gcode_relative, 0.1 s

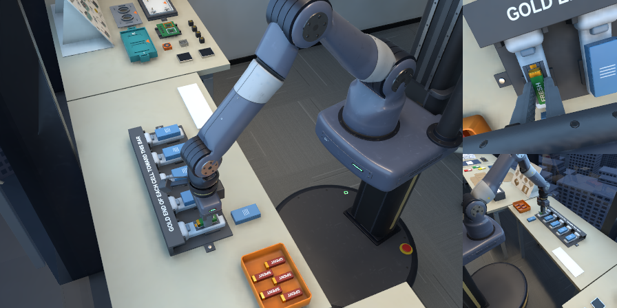R 566 -23 43, -1 0 -100, -21 -98 0, 15. Base. Camera 863 532 933, -38 -57 -73, -83 55 0

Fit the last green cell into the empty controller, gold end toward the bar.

G91 G1 X0.0 Y0.0 Z0.0 A0.0 B0.0 C0.0 S10.0
